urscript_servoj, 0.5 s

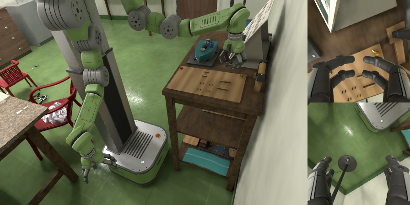R joints 68 -35 39 78 150 99 29, 176 -429 689, 0 0 -100, 60 80 0, 126, tips 18 -74 147, 18 74 147, -18 74 147, -18 -74 147. L joints 5 16 48 44 133 132 -78, 603 240 916, 4 -2 -100, 91 -41 4, 17, tips 19 17 131, 18 -16 130, -18 -16 131, -18 16 131. Torso joints 733. Base. Camera 692 -651 1483, -42 61 -67, 88 45 -14
servoj([1.1843, -0.6094, 0.6837, 1.3675, 2.6098, 1.7344, 0.5017]) # right
rq_move(0) # right
set_thumb([0.018, -0.074, 0.147]) # right
set_index([0.018, 0.074, 0.147]) # right
set_middle([-0.018, 0.074, 0.147]) # right
set_ring([-0.018, -0.074, 0.147]) # right
servoj([0.0931, 0.2725, 0.8316, 0.7625, 2.3206, 2.3102, -1.3555]) # left
rq_move(220) # left
set_thumb([0.019, 0.017, 0.131]) # left
set_index([0.018, -0.016, 0.130]) # left
set_middle([-0.018, -0.016, 0.131]) # left
set_ring([-0.018, 0.016, 0.131]) # left
set_torso([0.733])
set_base([0.000, 0.000, 0.0000])

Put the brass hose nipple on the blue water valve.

servoj([0.0628, 0.4041, 0.5904, 0.8779, 2.3577, 2.1462, -0.4757]) # left
rq_move(214) # left
set_thumb([0.019, 0.018, 0.131]) # left
set_index([0.018, -0.018, 0.130]) # left
set_middle([-0.018, -0.018, 0.131]) # left
set_ring([-0.018, 0.019, 0.131]) # left
set_base([0.000, 0.000, -0.0001])
